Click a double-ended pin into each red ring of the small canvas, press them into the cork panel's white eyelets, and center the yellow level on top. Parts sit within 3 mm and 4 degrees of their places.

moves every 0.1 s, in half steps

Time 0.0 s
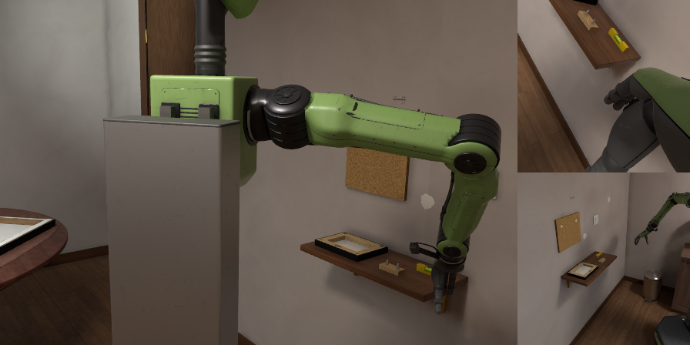C511 R617633534500600500534500594096t515488623i521606624m504606625r487607622e599528467

hold
Rm500498500
Ri498500500m500481499r500489501
Ri496500500m500456485r500458494
Ri495500500m502446462r502437467
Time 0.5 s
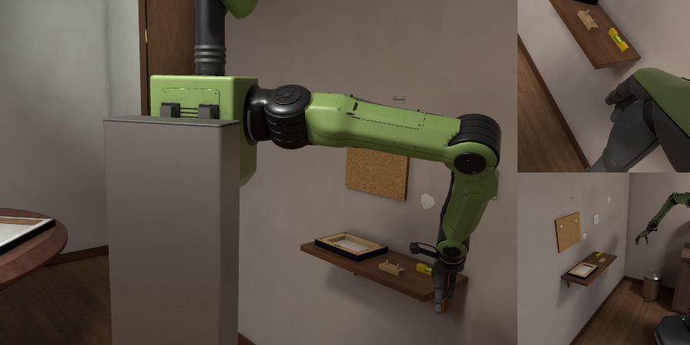C511 R617633534500600500534500594085t515488623i518605624m504570616r487575619e599528467

Rm502461457r503451448
Ri498500500m502484471r502480459
Rr501497481
Rm500499494r500499493
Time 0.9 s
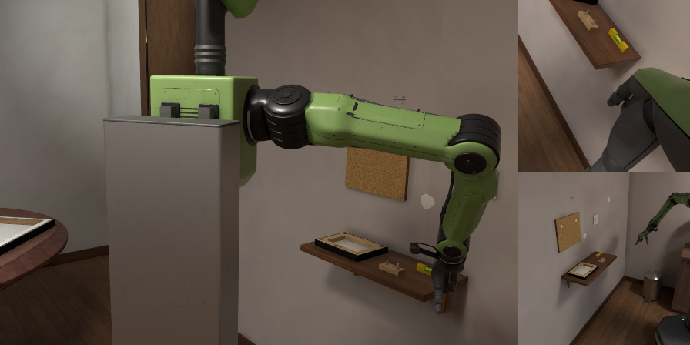C511 R617633534500600500534500594072t515488623i515605624m506544579r490539571e599528467

Rm500500495r500500495
B502500502
B506500508
B512500516
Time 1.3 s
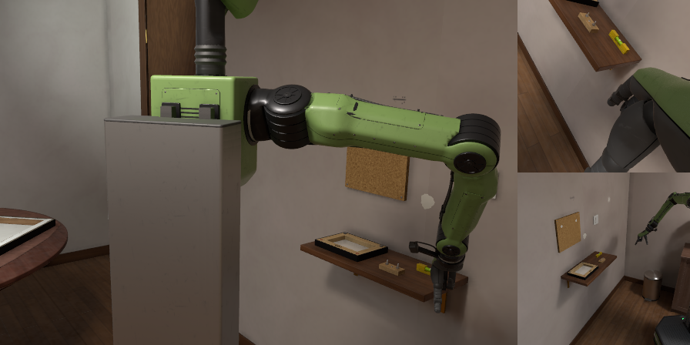C511 R617633537500600500533500595072t515488623i515606624m506544574r490540567e599528469

B518500525
R500500506 B524501533
R500500506 B530501541
B536502547
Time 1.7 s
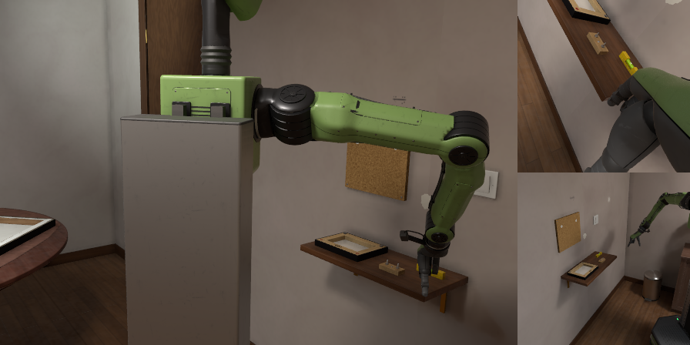C511 R615633562500600500523500597072t515488623i515606624m506544574r490540567e604528490

R499500504 B540502552
B544502558
B549503563
R497500503 B553503570
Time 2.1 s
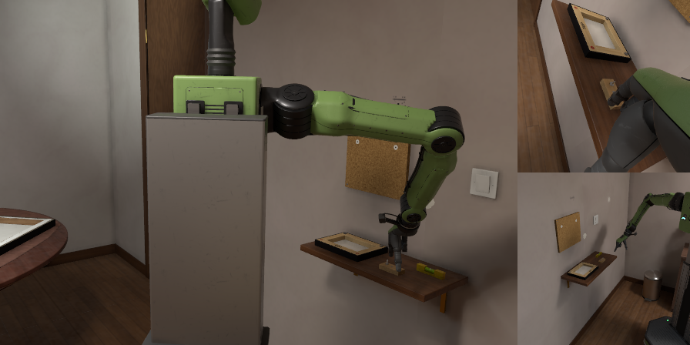C511 R605633606500600500505500600072t515488623i515606624m506544574r490540567e607528531

B556504574
B559504578
B561505581
R496498501 B562505582
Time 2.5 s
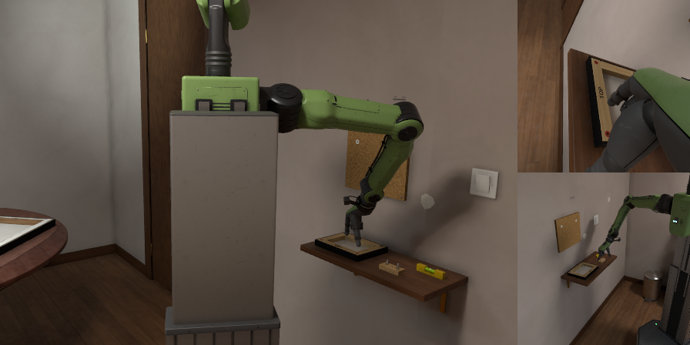C511 R581633659500600500481500598072t515488623i515606624m506544574r490540567e601528585

B563505583
B564505582
B564505584
B563505583
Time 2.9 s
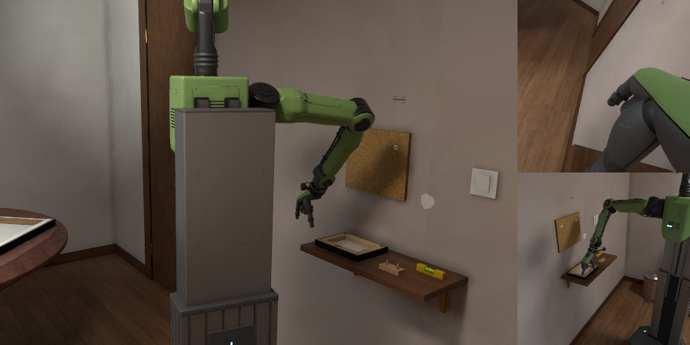C511 R542633707500600500457500590072t515488623i515606624m506544574r490540567e580527641

B562505581
B560505578
B557505574
B553504570
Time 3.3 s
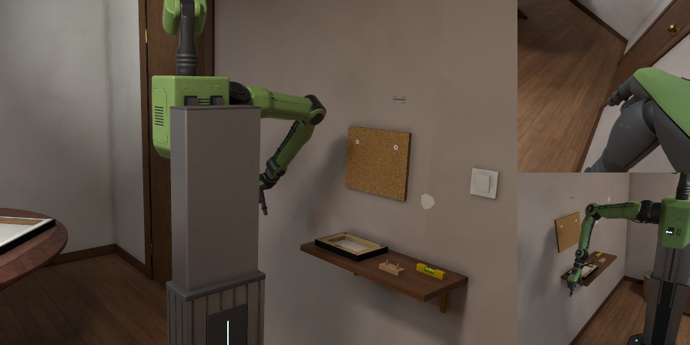C511 R496633742500600500437500578072t515488623i515606624m506544574r490540567e548527687

B550504565
B546504560
B542503554
R501498499 B538503546
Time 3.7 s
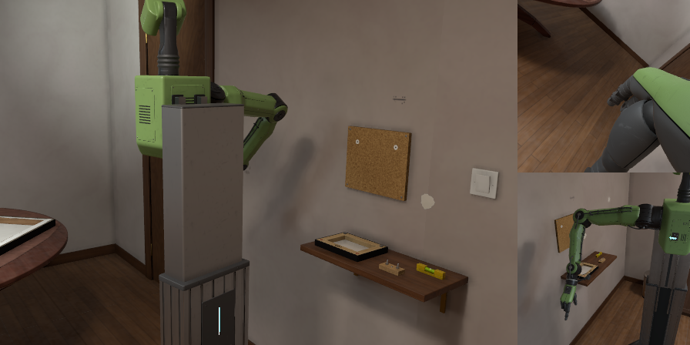C511 R456633761500600500424500565072t515488623i515606624m506544574r490540567e515527718

B532502539
R503498497 B526502532
R504500496 B520502524
B515501518
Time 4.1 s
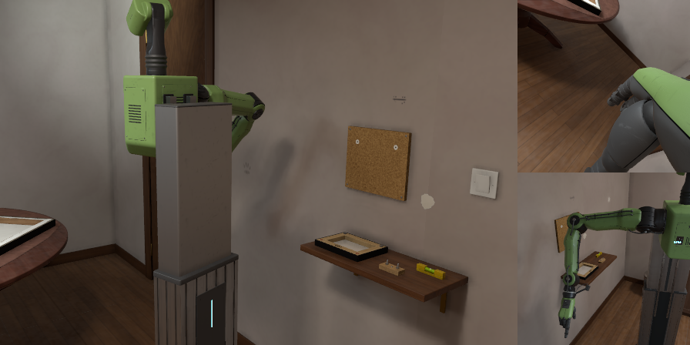C511 R433633768500600500418500558072t515488623i515606624m506544574r490540567e494527732

R504500499 B509501509
hold
B500501498
B501501493
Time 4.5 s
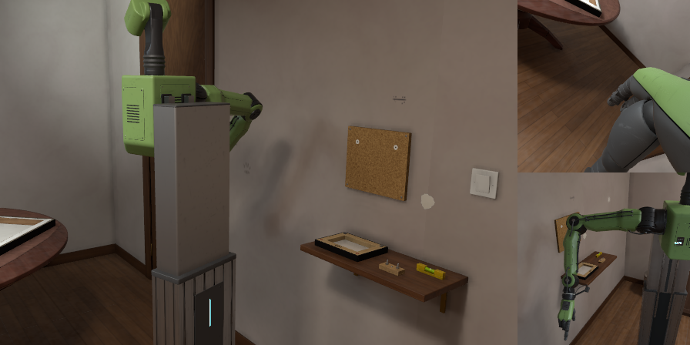C511 R432633769500600500418500558072t515488623i515606624m506544574r490540567e491528734

B503501486
B504501479
B505501472
B507501466
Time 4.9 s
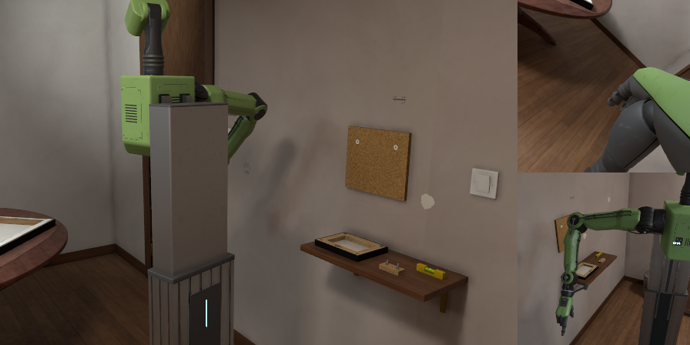C511 R440633770500600500422500563072t515488623i515606624m506544574r490540567e496528731

R504500499 B508501460
B509501453
B510501448
B511500442
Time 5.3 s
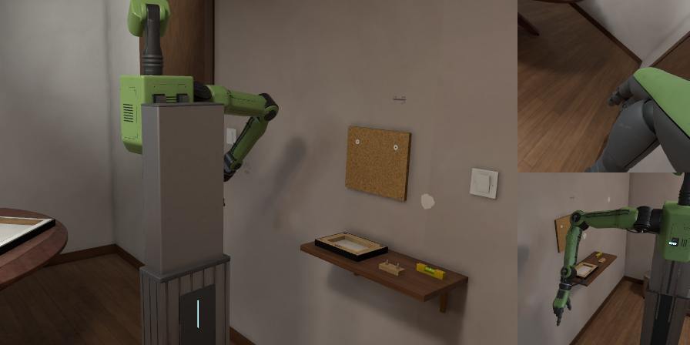C511 R457633770500600500431500572072t515488623i515606624m506544574r490540567e507528725

B512500436
B513500432
B514500427
R500500500 B515500422
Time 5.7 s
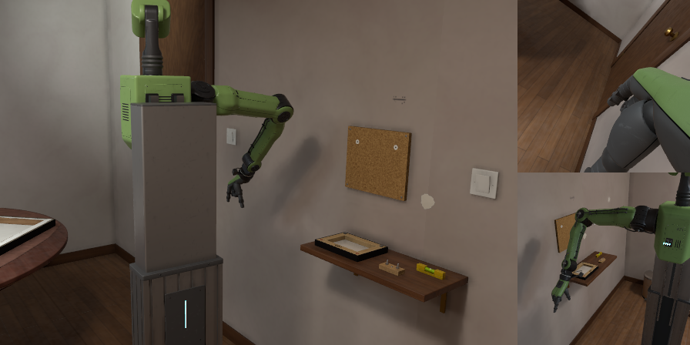C511 R481633766500600500446500584072t515488623i515606624m506544574r490540567e521528713

B516500419
B516500416
R500500500 B516499411
B517499408
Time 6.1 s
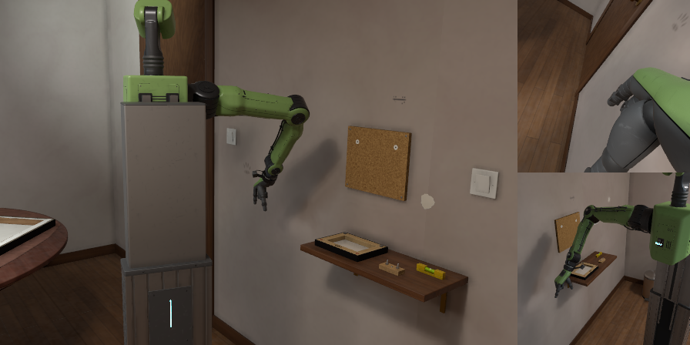C511 R508634756500600500467500594072t515488623i515606624m506544574r490540567e535528695

B518499408
B518499407
B518499404
B518499403
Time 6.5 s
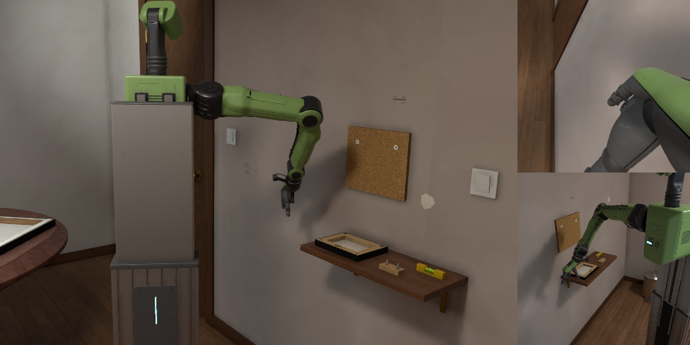C511 R535634737500600500491500600072t515488623i515606624m506544574r490540567e545528672

B518499404
B518499404
B518499405
B518499406
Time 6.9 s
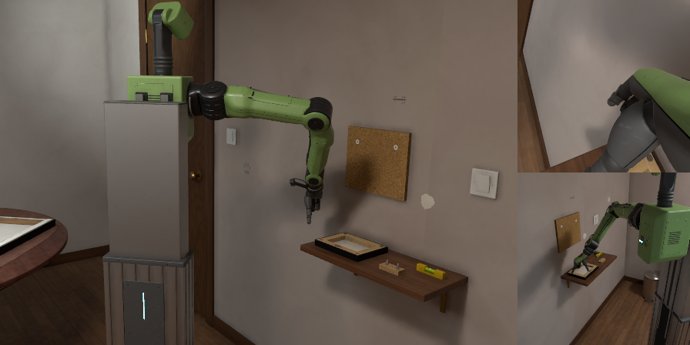C511 R556634712500600500517500599072t515488623i515606624m506544574r490540567e549528646

B518499407
B518499410
B517499412
B516499415
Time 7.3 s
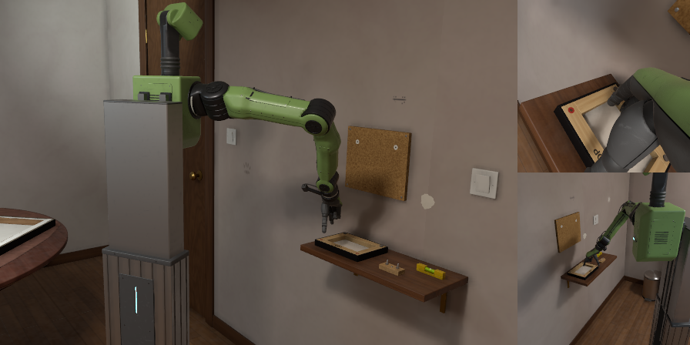C511 R570634684500600500541500591072t515488623i515606624m506544574r490540567e547528621

B516499418
B515499423
B514499426
B513499431
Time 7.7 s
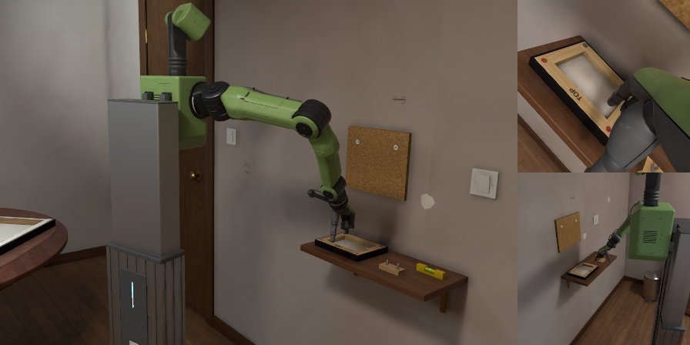C511 R576634657500600500559500581072t515488623i515606624m506544574r490540567e540528600

B513499437
B512499442
B510499448
B509499454
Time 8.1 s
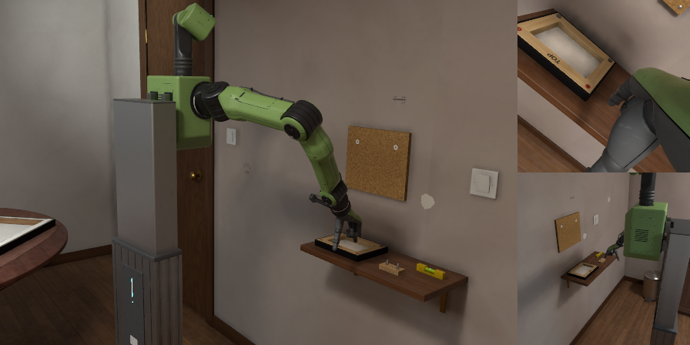C511 R577634637500600500571500570072t515488623i515606624m506544574r490540567e532528586

R499498501 B508499460
B507499466
B506499472
B505500479
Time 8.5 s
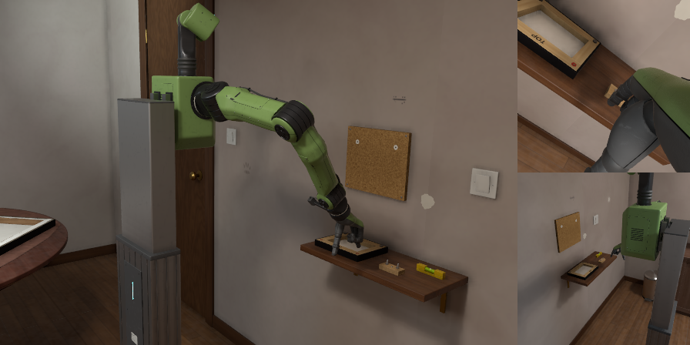C511 R575633624500600500578500563072t515488623i515606624m506544574r490540567e526528578

B504500485
R500498503 B502500491
hold
hold
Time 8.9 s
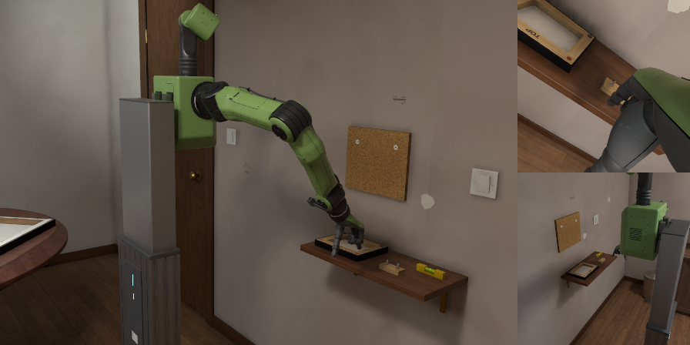C511 R575633622500600500579500561072t515488623i515606624m506544574r490540567e524528575

hold
R520494494499504493500t500505501i500496501 B500500500
R542488486497510486500t500512502i500489502
R565482474497516477500t500513501i500487501
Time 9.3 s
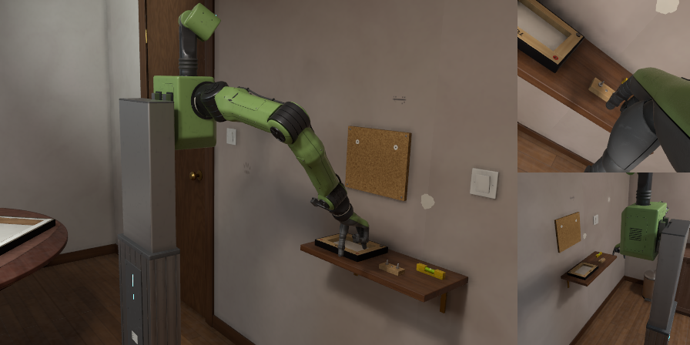C511 R581632619507600499582495557059t515496625i515597626m506544574r490540567e523529575

R579476465494520472500t500511498i500487495
R590470457493526468500t500510492i500489489
R596468448491532466500t500512485i501488483
R596472440491540466500t501510485i501490488
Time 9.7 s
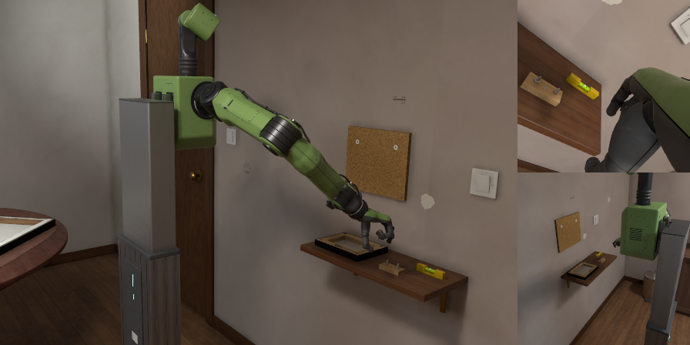C511 R601625609528595490589478540034t516513613i516579611m506544574r490540567e518538573

R593480437491546469500t501511490i501490494
R584498446493554476500t501511496i501490499
R575516467494560489500t501509498i501489499
R558538512499556504500t501509499i501495500
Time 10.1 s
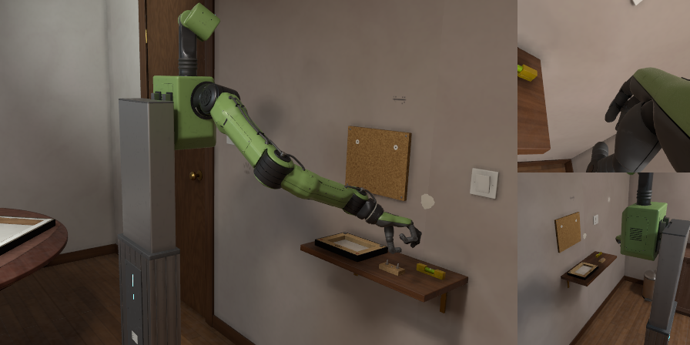C511 R617626598532590472594467504015t517525607i517566608m506544574r490540567e514561581

R544550558504548518500i501496500
R529546590509534525500t500501500i500498499
R516536609512518528500t500503497i502489495m500500498r500501498
R507530616510506527500t500501500i500499500m501500500r500501500
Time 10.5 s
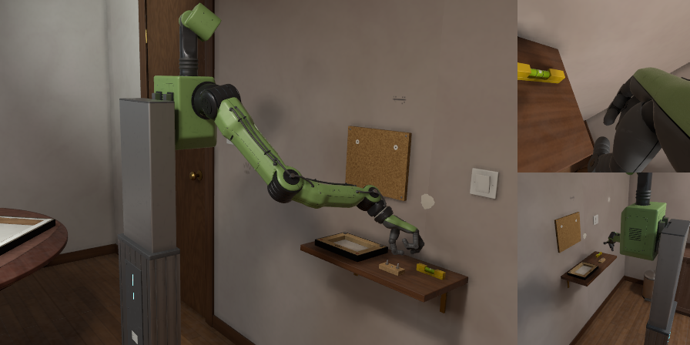C511 R622636619509596474598486483007t517530605i519559605m506544573r490540565e523578609

R504524613510500524500t501506498i501495499m500500499r500500499
R502528592509494520500t500500501i499505502m500500501r500500501
R501536565504490513500t500499501
R497540534503490506500
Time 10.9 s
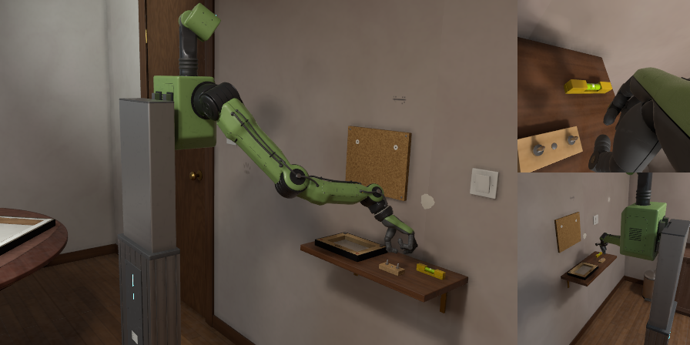C511 R622643636497598479599500487007t518531606i518563607m506543574r490541566e529580627

R497536511501492501500
R497524500500494500500
hold
hold
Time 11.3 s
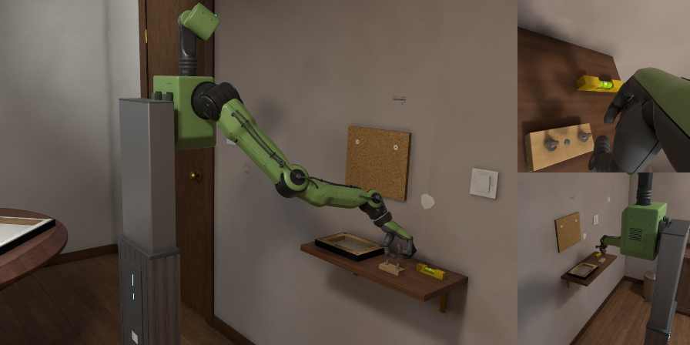C511 R622647636498598479600500491008t518530606i518564607m506544574r490541566e530580629

hold
R500514503501496499500
R501526504501494499500
R501530504500492500500
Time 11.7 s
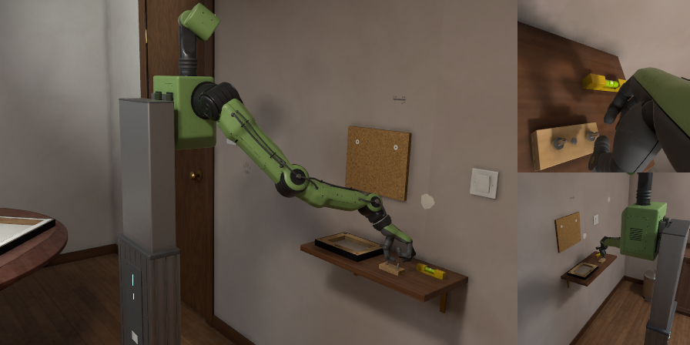C511 R622651637499598480600500494008t518530606i518564607m506544574r490541566e530580631

R501524501500494500500
R499518501500496500500
R500510500500496500500
R500506500
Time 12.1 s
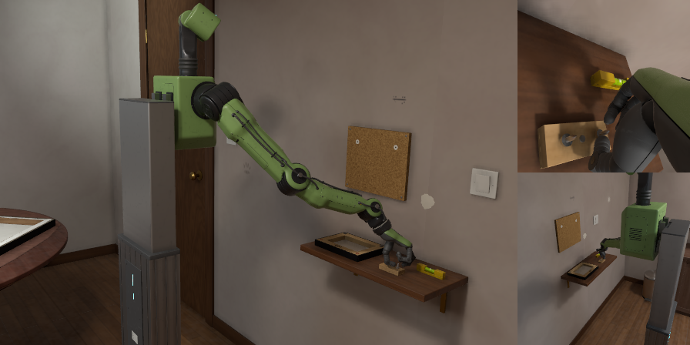C511 R622654637499598479600500497008t518530606i518564607m506544574r490541566e531579633

hold
hold
Rt500504500i500496500
Rt500505500
Ri500496500
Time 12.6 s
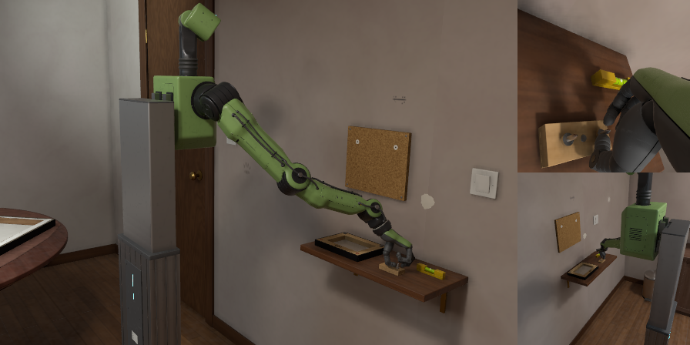C511 R622655637499598479600500497004t518533606i518561607m506544574r490541566e531579633

Ri501496500
Rt500501500i501496500
Rt500501500i500495500
Rt500502500i500496500
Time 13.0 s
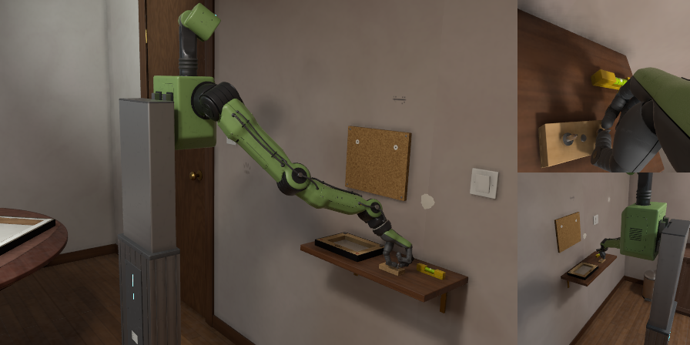C511 R622655637499598479600500497000t518536606i519556608m506543574r490541566e531579633

Rt500503500i500496500
Rt500503500i501496500
Rt500500499i500499499r500500499
R500500500i500499498m500500498r500500497
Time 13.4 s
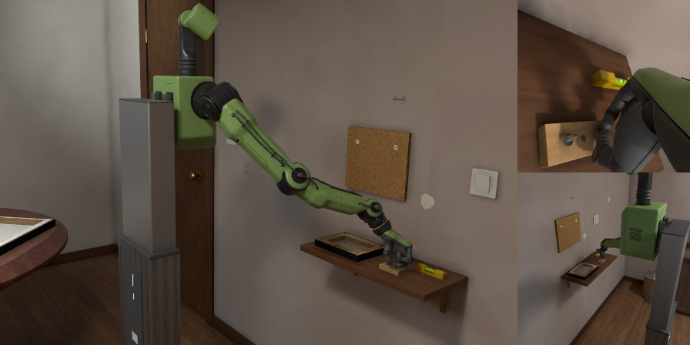C511 R622654637500598479600500497000t518537607i519554608m506543574r490541566e531579633

Rt500502498i500497498m500500497
Rm500500497r500500497
Ri500498500m500500497r500500497
Rm500500497
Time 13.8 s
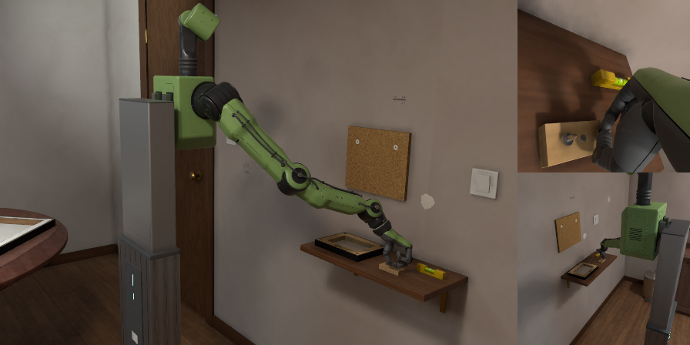C511 R622655637499598479600500497000t517537606i519553607m507544570r490541562e531579633

R500498500r500501499
R500492500500502500500
R500486500500504500500
R497480500500504500500
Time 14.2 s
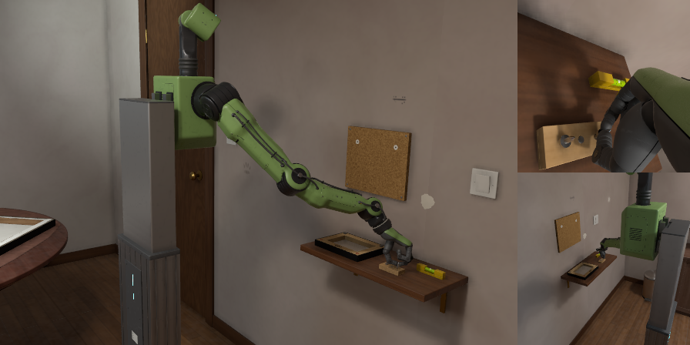C511 R622653637499598479600500496000t517537606i519553608m507544568r490542561e531579632

R499474501500506500500
R500468500500508500500
R500464503500506500500
R487466521499498499500
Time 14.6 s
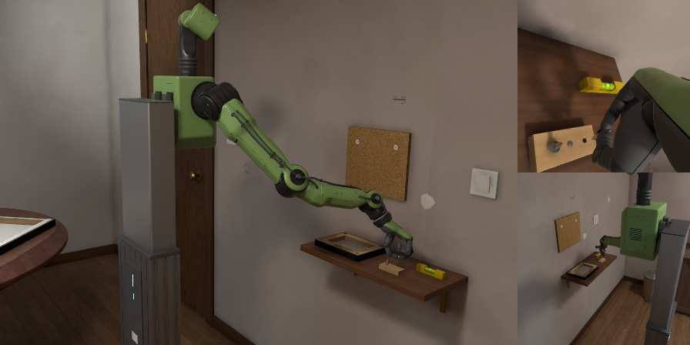C511 R622647637498598479600500491000t517537606i519553608m507544568r490542561e529580630

R472468545500490497500
R451476570500478494500
R436482583500470494500
R422488586501466496500
